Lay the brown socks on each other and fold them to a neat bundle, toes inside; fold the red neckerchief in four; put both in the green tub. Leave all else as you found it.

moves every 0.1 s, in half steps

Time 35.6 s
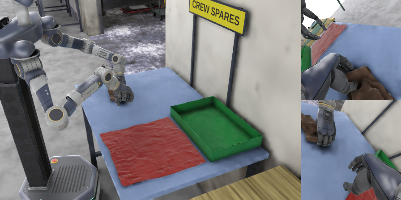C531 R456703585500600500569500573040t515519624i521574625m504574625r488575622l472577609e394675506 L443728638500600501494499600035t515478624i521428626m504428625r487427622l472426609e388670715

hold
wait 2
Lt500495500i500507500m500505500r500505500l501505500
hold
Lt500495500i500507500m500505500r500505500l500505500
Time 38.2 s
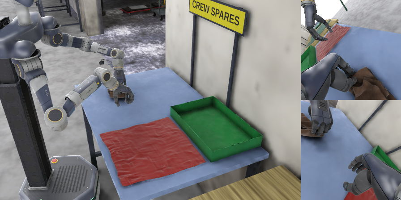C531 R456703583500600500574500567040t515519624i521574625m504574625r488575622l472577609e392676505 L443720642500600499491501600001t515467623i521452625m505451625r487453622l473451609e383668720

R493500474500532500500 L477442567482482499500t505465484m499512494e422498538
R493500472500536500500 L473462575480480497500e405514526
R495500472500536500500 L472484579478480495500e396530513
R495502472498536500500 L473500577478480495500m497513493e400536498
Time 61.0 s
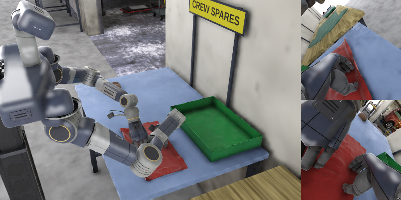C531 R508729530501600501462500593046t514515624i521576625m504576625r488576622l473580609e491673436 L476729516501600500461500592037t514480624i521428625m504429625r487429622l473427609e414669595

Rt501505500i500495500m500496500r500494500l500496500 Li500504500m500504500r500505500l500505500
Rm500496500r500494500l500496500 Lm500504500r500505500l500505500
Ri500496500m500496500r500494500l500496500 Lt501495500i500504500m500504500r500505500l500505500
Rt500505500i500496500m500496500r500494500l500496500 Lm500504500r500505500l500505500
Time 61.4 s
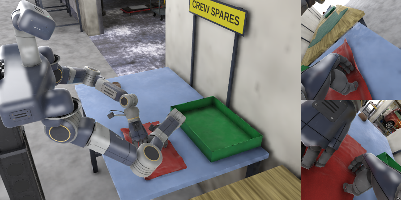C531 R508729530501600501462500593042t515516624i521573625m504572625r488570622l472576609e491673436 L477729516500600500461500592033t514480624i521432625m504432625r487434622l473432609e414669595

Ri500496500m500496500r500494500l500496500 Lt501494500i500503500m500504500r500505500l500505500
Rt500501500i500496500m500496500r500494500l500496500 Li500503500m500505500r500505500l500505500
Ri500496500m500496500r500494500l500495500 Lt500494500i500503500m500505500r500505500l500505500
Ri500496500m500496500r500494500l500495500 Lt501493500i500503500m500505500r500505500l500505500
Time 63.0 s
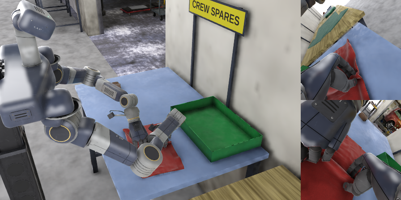C531 R508729530501600500462500593023t515518624i520557625m504553625r488547622l472549609e491673436 L477729516501600500462501592007t515471625i521449625m504448625r487452622l472451609e414669595

Ri501497500m500496500 Lt502481495i499507497m500506498
Ri501496500m500495500 Lt502477493i499510496m500507497
Rm500496500 Lt502477493i499510496m501508497
Ri500497501
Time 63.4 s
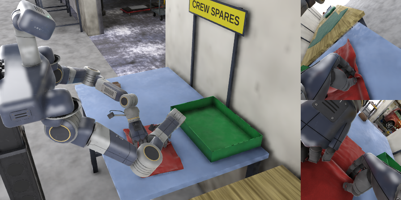C531 R508729530501600500462500593018t515517624i521553625m504548625r488547622l472549609e491673436 L477729517501600500462500592002t515468625i521452625m504449625r487452622l472451609e414669595

Ri500497500 Lt502479493
Ri500497500 Lt502479493
Rt500510500i500499500 Lm500508497
Rt501518498i499496498m500498499
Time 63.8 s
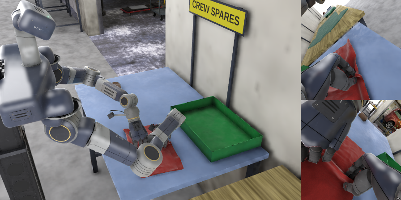C531 R508729530501600500462500593015t515518624i521549625m504547625r488547622l472549609e491673436 L477729517501600500462501592002t515468625i521452625m504449626r487452622l472451609e414669595

Rt501525496i499493497m500496498
Rt502526494i499490496m500495498 Lt502478493i498508497
R500508496 L496508500m501508497
R498492496 L498492502
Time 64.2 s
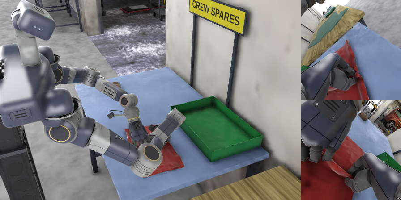C531 R508729530501600500462500593000t516531623i521547624m504545624r488547622l472549609e491673436 L477729516501600500462500592002t515468625i521452625m504449626r487452622l472451609e414669595

R498470496t500516495i499491496e508486494 L500470502i500509496m501509497
R498448498t500517495m501496498e514474493 L500444500t502478492i500510496
R496438498i499490496e514472495 L496430498
R496446498e510478500 L496438498
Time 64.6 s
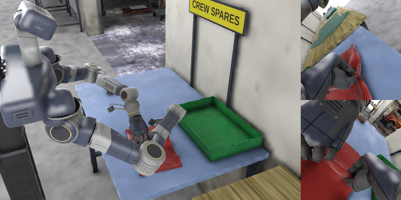C531 R508720529501600500462500593000t517532624i522547624m504546625r488547622l472549609e493668434 L477718517500600500462500592000t516465625i521451625m504451627r487452622l472451609e415664597

R498462498t500518495e508484502 L498456498
R500482498 L500478500
R498494500 Li499511495
R498498500t500518494
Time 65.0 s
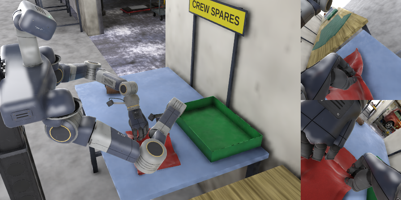C531 R508715529500600500462500593000t517532624i523546624m504547626r488547622l472549609e494666434 L477713517500600500462500592000t516465625i521451625m504451627r487452622l472451609e416661598

hold
Lt500479493
L498500498
R498498500 L498498498
R500480500500502500500 L500480500500498500500i496512495
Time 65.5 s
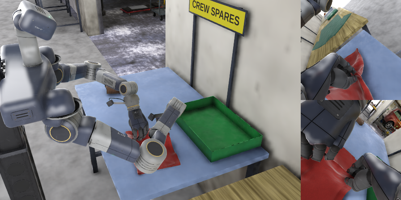C531 R508714529500600500462500593000t517532624i523546624m504547626r488547622l472549609e494666434 L477712517500600500462500592000t517464625i524450626m504451627r487452622l472451609e416661598

R502458500500504500500 L502458500500496500500
R504434502500508500500 L502434502500492500500e510462508
R506416502500510500500 L506416502500490500500e512454509
R514408499502510498500 L514410499500488498500e518452503
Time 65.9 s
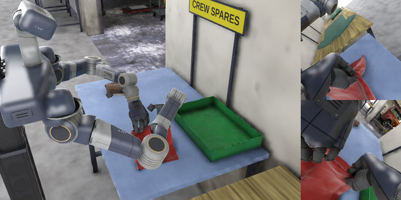C531 R509701530500600500467500594000t517532624i523546624m504547626r488547622l472549609e497660434 L478699517500600500457500590000t517464625i521449626m504451627r487452622l472451609e418654600

R522410495502512498500 L522410497500488498500e522454499
R534414492504512496500 L534416492502488498500e532448493
R546422488506512492500 L546422488502488496500e539450484
R553426484506512490500 L553424484502488494500e541456478
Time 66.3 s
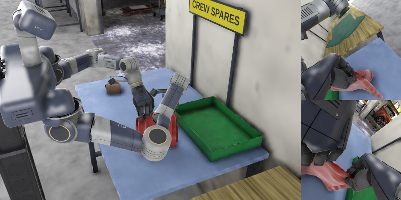C531 R517682528504600503476498597000t517532624i523546624m504547626r488547622l472549609e499650432 L486680516503600501448501586000t517464625i521449626m504451627r487452622l472451609e425642598

R555428484506512490500 L555428482502486492500e541452474
R555430484505512488500e506460496 L555432484502486492500
R551434484505512488500e504460494 L551434486502488492500
R542446488504510490500 L542446488502492494500
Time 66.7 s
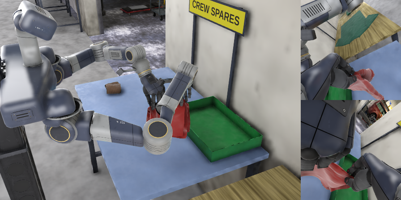C531 R530666525513599506485496599000t517532624i523546624m504547626r488547622l472549609e500641430 L499665513508600503440503580000t517464625i521449626m504451627r487452622l472451609e433631592

R528464491502508494500 L528464491502494496500
R514480495 L514480495
hold
hold
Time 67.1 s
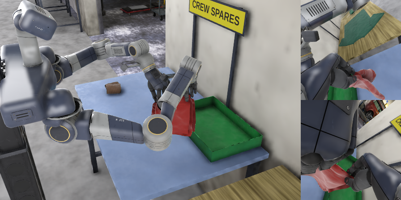C531 R534661524516599506488495599000t517532624i523546624m504547626r488547622l472549609e500639430 L504659511509600504438503578000t516464625i521449626m504451627r487452622l472451609e436628589

hold
hold
hold
hold
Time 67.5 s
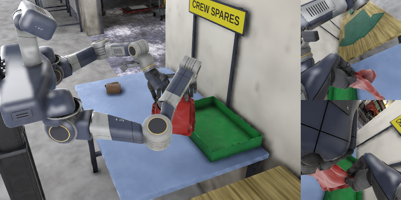C531 R534661524516599506488496599000t517532624i523546624m504547626r488547622l472549609e500639430 L503660512509599504438503579000t516464625i521449626m504451627r487452622l472451609e436628589

R496500502
hold
hold
hold
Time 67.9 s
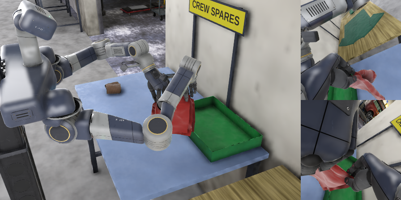C531 R534662524516599506488496599000t517532624i523546624m504547626r488547622l472549609e500639430 L503660512509600504438503579000t517464625i521449626m504451627r487452622l472451609e436628589

hold
B502501502
B509503506
B521506513
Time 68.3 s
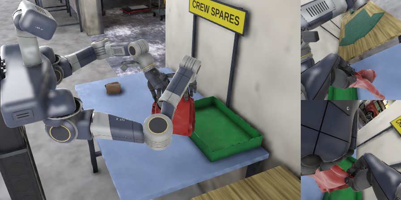C531 R534661525516599507488495599000t517532624i523546624m504547626r488547622l472549609e502639433 L504660512509599504438503578000t517464625i521449626m504451627r487452622l472451609e436629591

R502502506500500500500 B532509520
B539511525
B542512527
B541512527
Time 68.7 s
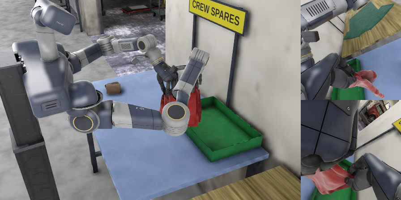C531 R545662548515599508480495598000t517532624i523546624m504547626r488547622l472549609e518639452 L515660533509600504432503573000t517464625i521449626m504451627r487452622l472451609e441629605

B536511524
B527509518
B517505511
hold
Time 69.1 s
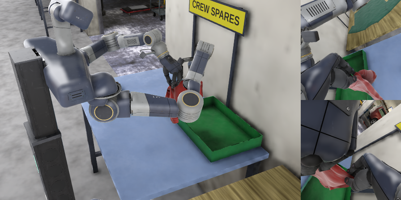C531 R550662566515599508475496597000t517532624i523546624m504547626r488547622l472549609e529639468 L521660550509600504428503569000t517464625i521449626m504451627r487452622l472451609e443628617

hold
B500500500
R498498498
hold
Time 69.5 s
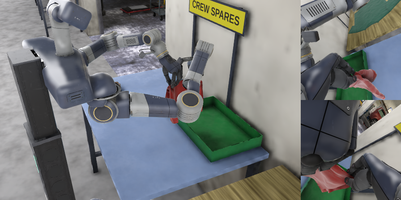C531 R549661565515598509475495597000t517532624i523546624m504547626r488547622l472549609e529639468 L521659548509599505428503569000t517464625i521449626m504451627r487452622l472451609e444628617

hold
hold
hold
hold
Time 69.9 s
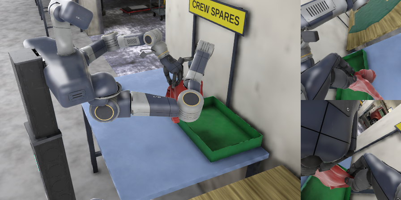C531 R550662566515599509475495597000t517532624i523546624m504547626r488547622l472549609e529639469 L521660550509600505428503569000t517464625i521449626m504451627r487452622l472451609e444628617

hold
hold
hold
hold
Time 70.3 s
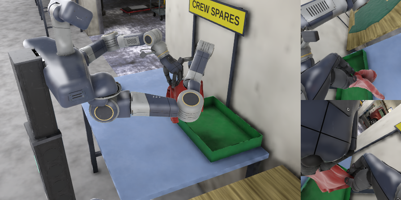C531 R550662566515599509475495597000t517532624i523546624m504547626r488547622l472549609e529639469 L521660550509600505428503569000t517464625i521449626m504451627r487452622l472451609e444628617

hold
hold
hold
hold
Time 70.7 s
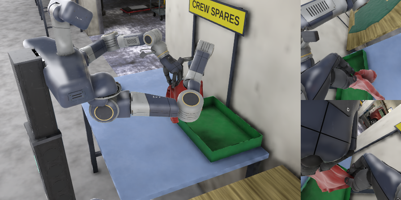C531 R550661566515598509475495597000t517532624i523546624m504547626r488547622l472549609e529639469 L521660549509600505428503569000t517464625i521449626m504451627r487452622l472451609e444628617

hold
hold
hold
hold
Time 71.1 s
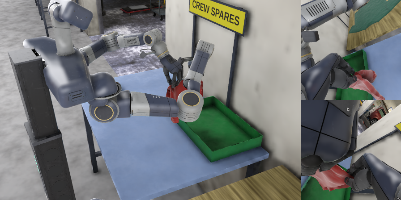C531 R550661566515599509475495597000t517532624i523546624m504547626r488547622l472549609e529639469 L521660549509600505428503569000t517464625i521449626m504451627r487452622l472451609e444628617

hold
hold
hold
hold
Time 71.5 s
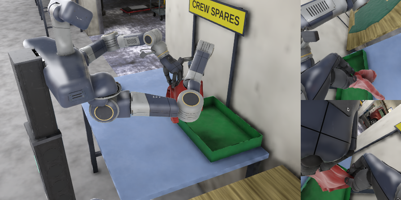C531 R550661566515599509475495597000t517532624i523546624m504547626r488547622l472549609e529639469 L521660549509600505428503569000t517464625i521449626m504451627r487452622l472451609e444628617

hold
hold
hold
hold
